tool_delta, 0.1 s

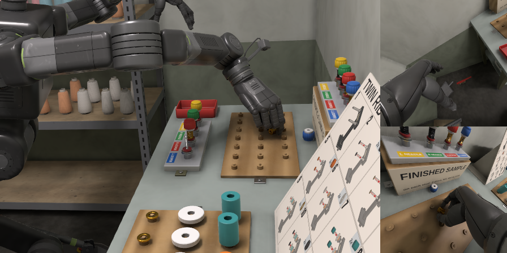R 170 484 1108, 23 97 12, 49 0 -87, 11, tips 15 28 125, 15 65 125, 6 44 75, -10 40 66, -21 39 59. L -79 312 1563, 0 100 0, -99 0 -12, 96, tips 15 12 123, 21 -106 124, 4 -106 125, -13 -107 122, -28 -104 102. Base. Camera 508, -3 39 92, 100 7 0

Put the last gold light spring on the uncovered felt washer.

R500500500500500500496t500506499i500496500m500500500r500500500l500500500 L500500500 B500500500
